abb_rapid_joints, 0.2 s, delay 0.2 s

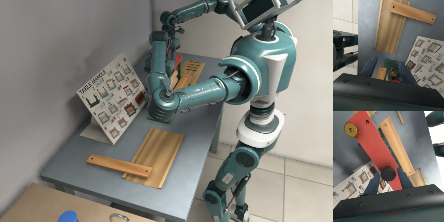R joints 113 6 -106 78 -65 83 159, 472 24 274, 0 0 -100, -100 4 0, 48. L joints 106 72 -82 126 -72 106 -19, 334 291 307, 1 0 -100, 97 26 1, 60. Torso joints 480. Base. Camera -259 1109 952, 45 -66 -61, -83 -56 0
T_ROB_R: MoveAbsJ [113.0,6.4,-105.9,78.0,-64.5,82.7,158.9], vmax, fine, tool0;
T_ROB_R: g_MoveTo 48.2;
T_ROB_L: MoveAbsJ [105.5,72.5,-81.6,125.8,-72.4,105.6,-18.8], vmax, fine, tool0;
T_ROB_L: g_MoveTo 60.3;
Set_torso [479.5];
Set_base [0.0,0.0,0.0];

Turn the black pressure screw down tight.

T_ROB_R: MoveAbsJ [109.3,7.0,-100.5,77.8,-69.7,86.7,110.1], vmax, fine, tool0;
